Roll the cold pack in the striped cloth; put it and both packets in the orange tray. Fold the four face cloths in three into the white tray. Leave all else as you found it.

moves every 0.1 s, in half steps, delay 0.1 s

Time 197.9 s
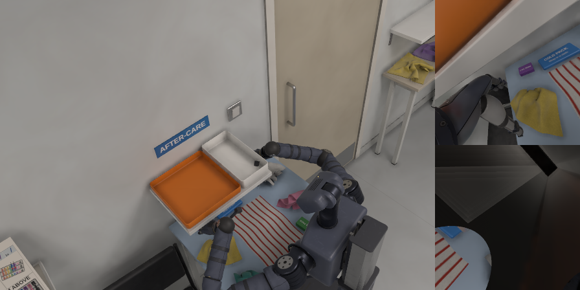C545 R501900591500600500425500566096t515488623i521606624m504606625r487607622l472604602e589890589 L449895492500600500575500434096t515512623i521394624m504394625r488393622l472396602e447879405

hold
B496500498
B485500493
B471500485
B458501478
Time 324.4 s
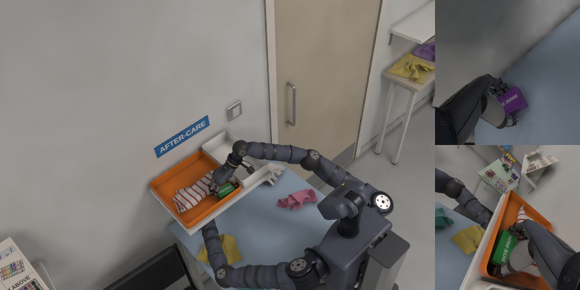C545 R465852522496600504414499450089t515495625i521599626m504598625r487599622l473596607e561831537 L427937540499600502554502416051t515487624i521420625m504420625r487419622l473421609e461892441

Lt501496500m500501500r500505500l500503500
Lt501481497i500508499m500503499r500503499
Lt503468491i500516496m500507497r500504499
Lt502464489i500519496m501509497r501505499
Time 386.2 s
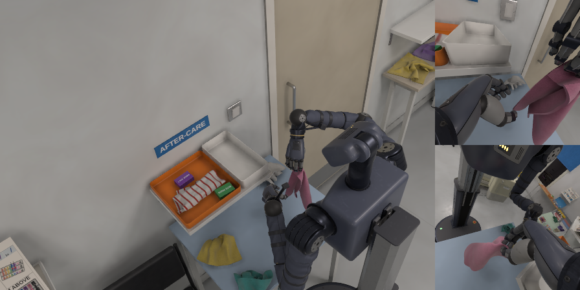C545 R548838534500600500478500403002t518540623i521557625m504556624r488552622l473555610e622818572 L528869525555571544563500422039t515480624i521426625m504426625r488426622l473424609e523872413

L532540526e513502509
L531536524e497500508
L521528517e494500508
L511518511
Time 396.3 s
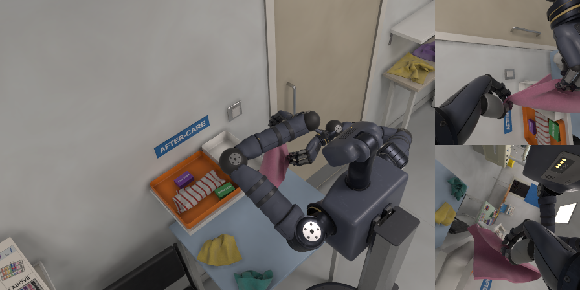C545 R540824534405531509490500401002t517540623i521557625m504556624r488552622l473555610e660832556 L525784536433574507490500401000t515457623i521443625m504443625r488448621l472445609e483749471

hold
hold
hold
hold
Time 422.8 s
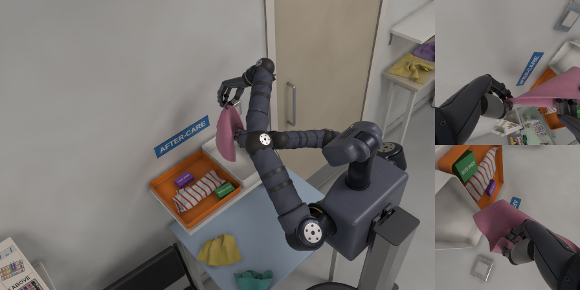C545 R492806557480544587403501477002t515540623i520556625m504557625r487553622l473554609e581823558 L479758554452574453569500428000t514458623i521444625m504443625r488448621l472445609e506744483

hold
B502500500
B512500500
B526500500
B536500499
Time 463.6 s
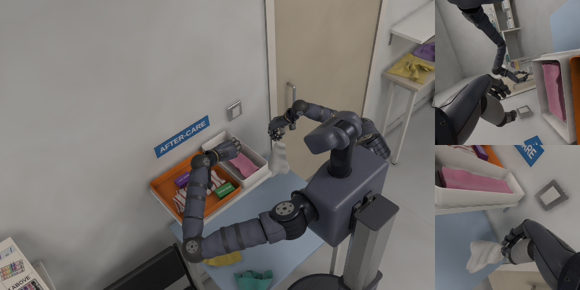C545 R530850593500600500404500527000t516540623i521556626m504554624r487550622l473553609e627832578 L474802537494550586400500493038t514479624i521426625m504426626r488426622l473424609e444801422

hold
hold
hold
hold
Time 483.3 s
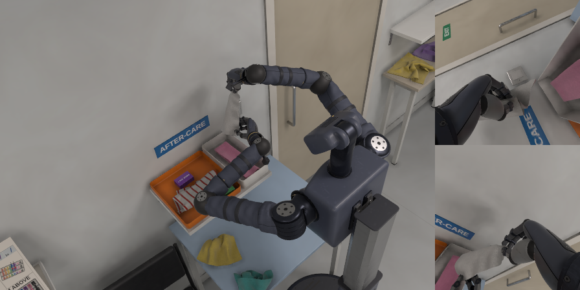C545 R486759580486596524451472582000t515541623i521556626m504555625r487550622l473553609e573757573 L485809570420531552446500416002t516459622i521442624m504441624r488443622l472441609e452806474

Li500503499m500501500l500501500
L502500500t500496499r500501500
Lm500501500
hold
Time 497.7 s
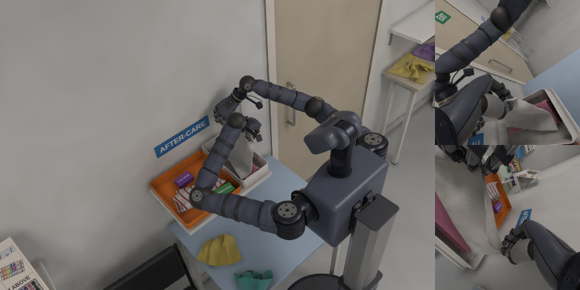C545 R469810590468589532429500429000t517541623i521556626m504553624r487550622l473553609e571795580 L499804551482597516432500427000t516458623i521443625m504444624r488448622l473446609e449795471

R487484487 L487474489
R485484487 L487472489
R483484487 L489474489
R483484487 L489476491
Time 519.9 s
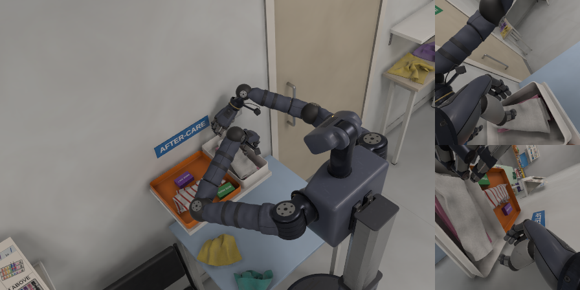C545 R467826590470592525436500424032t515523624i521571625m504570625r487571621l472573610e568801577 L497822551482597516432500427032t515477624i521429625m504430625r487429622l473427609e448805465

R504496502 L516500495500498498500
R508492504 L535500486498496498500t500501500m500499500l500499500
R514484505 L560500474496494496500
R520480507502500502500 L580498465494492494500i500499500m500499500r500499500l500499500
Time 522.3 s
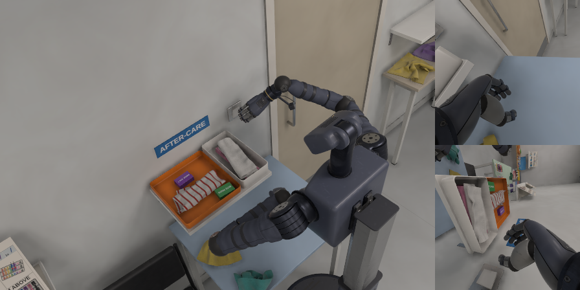C545 R499807590446573542439500421035t514522624i521572625m504572625r487572621l472574609e606806589 L527886518500600500508500400036t514479624i521427625m504427626r487427622l473425609e461842450

R521494485505498508500 L456554465500462500500
R519496485506498506500r500501500 L460546467500464500500
R517496487506498506500 L462540470500466502500e507508460
R517496487506500506500 L460536469500466502500e504504464
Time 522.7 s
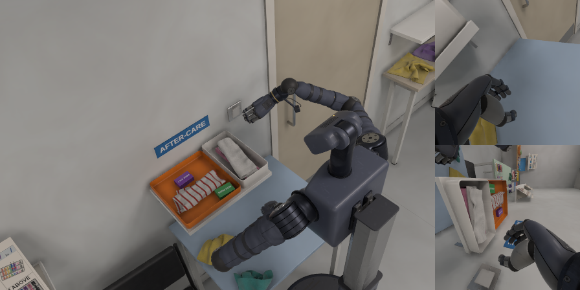C545 R503805587441568544440500420035t515522624i521572625m504572625r487573621l472574609e612808589 L518897510501600500535500406037t514479624i521427625m504427626r487427622l473424609e463846436

R517496487504500506500 L458530471500466500500e504502464
R517496487504498506500 L456528471500466500500e504500464
R517496487504498504500 L456528469500466502500e504500466
R515498489506500504500 L458526469500466502500i500499500r500499500e504500470
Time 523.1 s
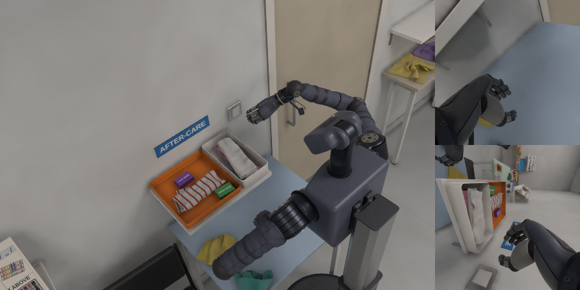C545 R507804585438563546441500420035t514522624i521572625m504572625r487573621l472574609e617809589 L508904503500600500558500418037t514479624i521427625m504427626r487427622l473424609e464847428

R515498489504500506500 L456522471500466500500
R515496489504498506500 L456522473500466500500
R513496489504498504500 L456520473500466502500
R513498489504500504500i500501500m500501500l500501500 L458520473500466502500
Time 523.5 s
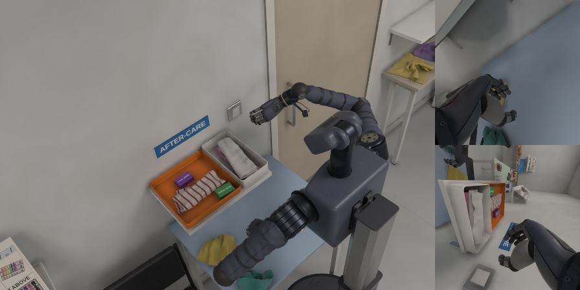C545 R510803582435559548441500419035t514522624i521572625m504572625r487573621l472574609e622810588 L499909497500600500577500436037t514479624i521426625m504427626r487426622l473424609e465846421

R511500489504500504500 L459518477502466502500
R511500489504500504500 L461518478500466502500
R509500491504500504500 L463518480500466502500e502502496
R508500493504500504500 L467516482500466502500t501501500l500499500
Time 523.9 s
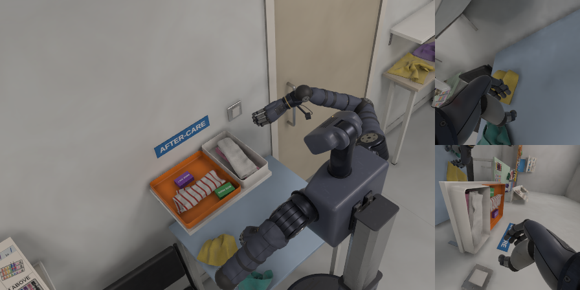C545 R512803580433555549441500419036t514522624i521573625m504573625r487573621l473575610e625810588 L490913492499600500591501458037t514479624i521426625m504427626r487426622l473424609e467847417

R507500490502500504500 L467516486500466502500
R507500490502500504500 L469516488500466500500
R507500490504500504500 L469514488500466500500
R506500492504500504500t500499500r500501500 L471514490500466502500
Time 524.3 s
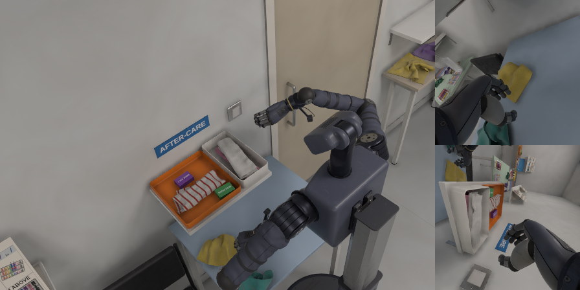C545 R514803578431552550441500419036t514522624i521573625m504573625r487573621l473575609e628811587 L483917488498600500598502483038t515480624i521426625m504427626r487426622l473424609e468848417

R506500492 L470512492500466502500
R506500494502500502500 L470512494500466502500
R504502494502500504500 L470512496500468502500e505508512
R504502494502500504500 L472512496500468502500
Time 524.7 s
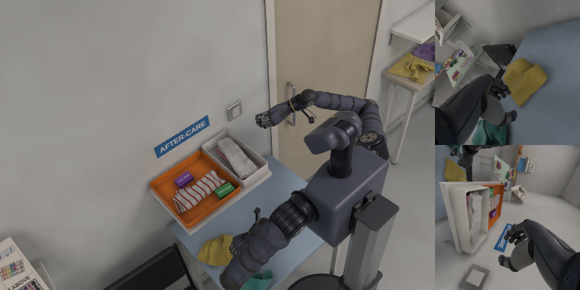C545 R515803577430550551441500419037t514521624i521573625m504573625r487574621l473575609e630811586 L476920486497600500600503508038t515480624i521426625m504427626r487426622l473424609e471851418

R504500494502500502500 L474508498500470502500
R504500496502500502500 L482506499498474500500
L486504499498482500500
L492504499500488500500
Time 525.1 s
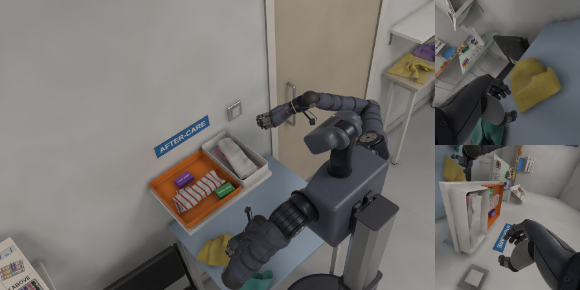C545 R516803576429547552441500419037t514521624i521573625m504573625r487574621l473575609e632812586 L471921486497600499596504529038t515480624i521426625m504427626r487426622l473424609e472853421

R500500498 L496502500
hold
hold
hold
L496506502t500501500i500499500m500499500r500499500
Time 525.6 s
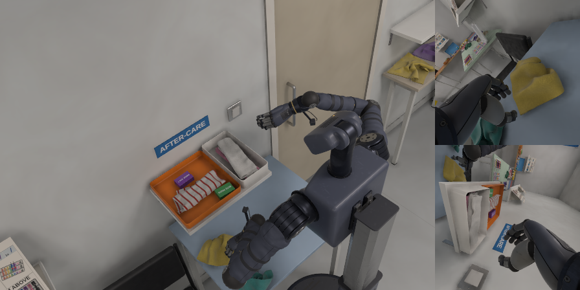C545 R516803575429547552441500419037t514521624i521573625m504573625r487574621l473575609e632812586 L470922486497600499594504533038t515480624i521426625m504427626r487426622l473424609e473853421

L490514503
L486524503
L486530503
L488534503500500498500
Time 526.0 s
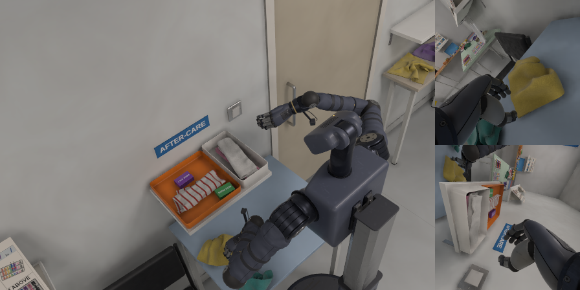C545 R516803575429547552441500419037t514521624i521573625m504573625r487574621l473575609e632812586 L468926487497600498594504533040t515481624i521426625m504426626r487425622l473424609e473854422

L490534503
L492532501e501504508
L494530500e501504508
L496526500
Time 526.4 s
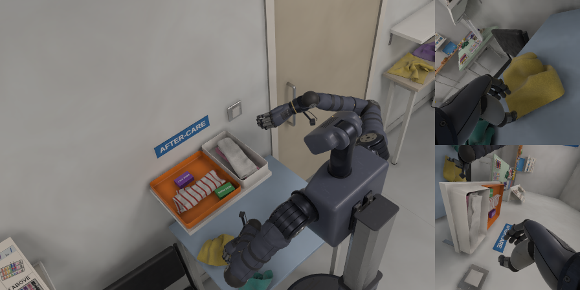C545 R516803575429547552441500419037t514521624i521573625m504573625r487574621l473575609e632812586 L466933487497600498594503533040t515481624i521426625m504426626r487425622l473424609e474855423

L500520500
L500514500
L500508500
hold
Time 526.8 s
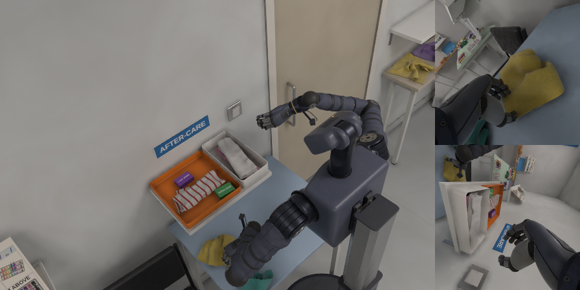C545 R516803575429547552441500419037t514521624i521573625m504573625r487574621l473575609e632812586 L465937487497600499595503533040t515481624i521426625m504426625r487425622l473424609e475856425

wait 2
L500504498t500497500i500501500m500501500r500506500l500506500
Lt501493499i500503499m500502499
Lt501489498i500506499m500504499
Lt501489498r500502500
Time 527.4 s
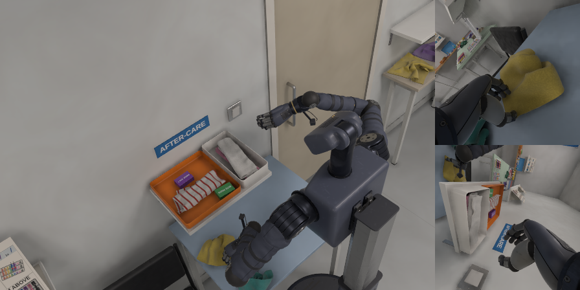C545 R516803575429547552441500419037t514521624i521573625m504573625r487574621l473575609e632812586 L466937487498600499595503533037t515479624i521427625m504426625r487430622l473428609e475856425

Lt501492499i500504500m500503500r500502500l500501500
Lt500495499i500504500m500503500r500503500l500502500
Lt500496500m500503500l500503500
L502502500500500502500t500496500i500504500m500503500r500503500l499503500
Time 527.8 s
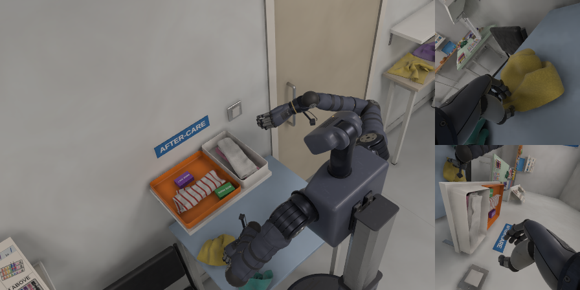C545 R516803575429547552441500419037t514521624i521573625m504573625r487574621l473575609e632812586 L465937487497600499595503533022t516468622i521432625m504430624r487433622l473430609e475856425

Lm500503500l499503500
Lt500497499i500504499m500503500r500503500l500503500
Lt500497499i499504499m500503500r500503500l500503500
Lt500497499m500503500r500503500l500503500
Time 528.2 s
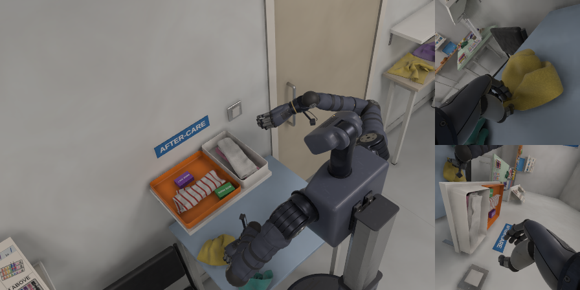C545 R516803575429547552441500419037t514521624i521573625m504573625r487574621l473575609e632812586 L466937487496600499594504533014t516464622i521436624m504434624r487436622l472434609e475857425

L500502498500500502500
Lt500497500i500502500m500502500
Lm500502500r500501500l500501500
L500502500498500502500i500503500l500501500
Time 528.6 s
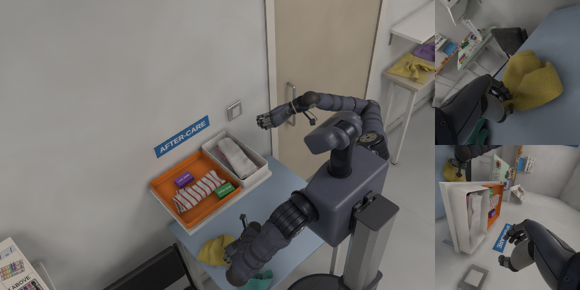C545 R516803575429547552441500419037t514521624i521573625m504573625r487574621l473575609e632812586 L465937487495600499594505532011t516463622i520438624m504436625r487439622l472437609e476857425

Lt500496499m500503499r500502500l500502500
L500502500500500502500i500503499m500503499r500502500l500502500
L502502500500500504500t500496499i500503499m500503499r500502500l500502500
L502502500498500504500
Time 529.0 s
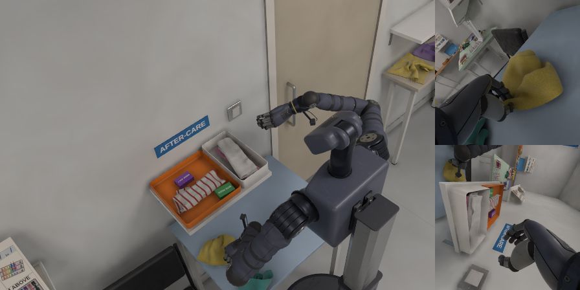C545 R516803575429547552441500419037t514521624i521573625m504573625r487574621l473575609e632812586 L465937487494600498594506532007t516461622i520440624m504438624r487441622l472439609e476857425

Lm500502500
L500502500500500502500r500501500
Li500502500m500502500l500501500
hold
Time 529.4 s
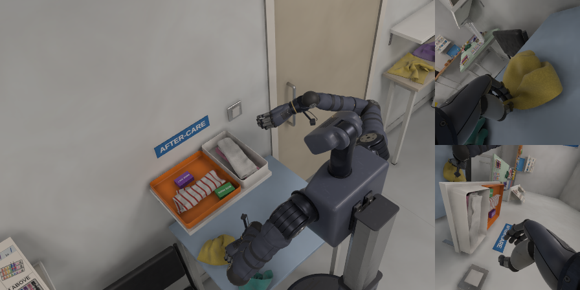C545 R516803575429547552441500419037t514521624i521573625m504573625r487574621l473575609e632812586 L465937487492600497594509532005t516460622i520441624m504439624r487442622l472440609e476858426

Li500503500m500502500
Lt500497500r500501500l500501500
Lt500497499
Lt500496499i500503499m500503500r500502500l500501500
L500502498l500501500
hold
L500500500t499496499i500504499l500501500
L500498500t499495499
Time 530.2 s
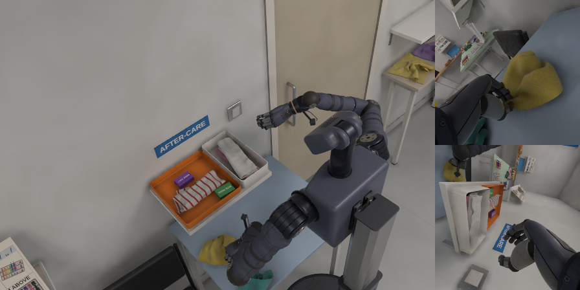C545 R516803575429547552441500419037t514521624i521573625m504573625r487574621l473575609e632812586 L465937487491600497594509532003t517459622i521442624m504441625r487445622l473442609e476858426

L500498500m500502499r500501500l500501500
L500498500i500505499l500501500
L500498500t500495498m500502499r500501500l500501500
L500496498r500501500l500501500
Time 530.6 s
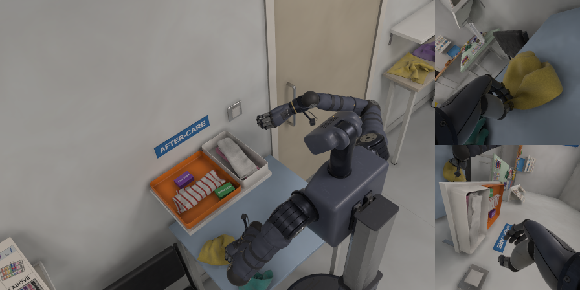C545 R516803575429547552441500419037t514521624i521573625m504573625r487574621l473575609e632812586 L466937487492600497594509532002t517459623i521442625m504442624r487446622l473443609e476857426

Lm501502500l500501500
L500496500
L500496502t500494498i500505498
L500492500r500501500
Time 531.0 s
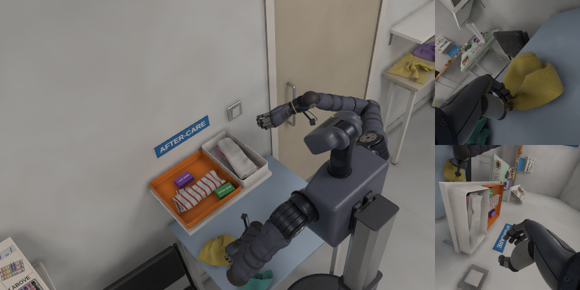C545 R516803575429547552441500419037t514521624i521573625m504573625r487574621l473575609e632812586 L466936487492600497594509532001t517459623i521442625m505444625r488446622l473444609e476857426

L500488500
L500486500
L500484500
L498480500
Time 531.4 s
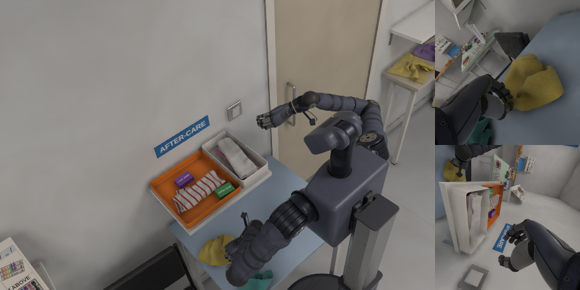C545 R516803575429547552441500419037t514521624i521573625m504573625r487574621l473575609e632812586 L466933487492600497594509532001t517459623i521442625m505444625r488447622l473445609e476857425

L500478500
L500478498
L500478500
L500482500e490492501
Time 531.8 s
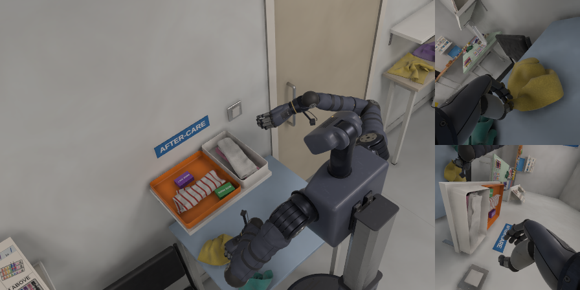C545 R516803575429547552441500419037t514521624i521573625m504573625r487574621l473575609e632812586 L466929487492600497594509532001t517459623i521442625m505444625r488447622l473445609e474856424

hold
hold
hold
hold
Le487490509
